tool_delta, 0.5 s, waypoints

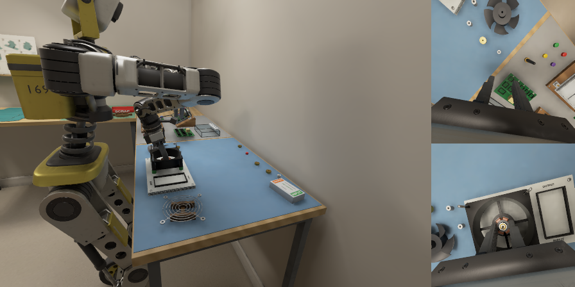R -192 342 728, 29 95 10, 34 -1 -94, 25. L -192 249 1055, -4 100 -2, -75 -1 66, 38. Base. Camera 399, 2 36 93, 100 -5 0

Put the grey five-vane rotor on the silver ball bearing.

R538523448500499501501 L623469555495534525500 B500500500
